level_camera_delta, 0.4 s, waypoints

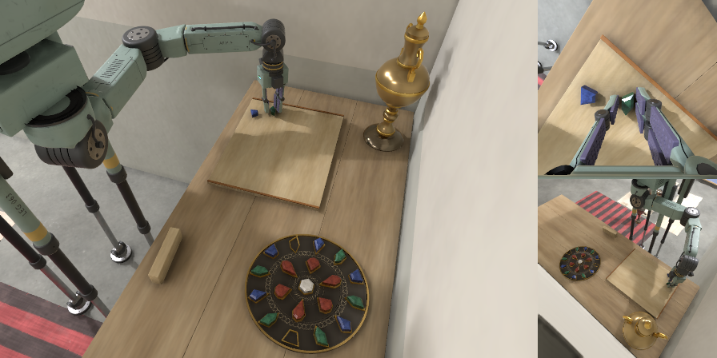R 14 759 967, 0 100 0, 92 0 39, 27. Base. Camera 794, 0 76 65, 100 0 0

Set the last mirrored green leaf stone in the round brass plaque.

R500500500500501500473
